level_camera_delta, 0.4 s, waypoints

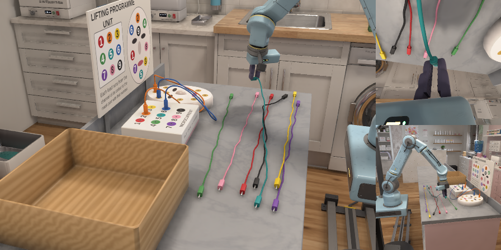R 222 442 1291, -5 97 22, -97 0 -25, 11. Base. Camera 554, 0 44 90, 100 0 0

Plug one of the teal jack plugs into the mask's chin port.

R440447519461515493489
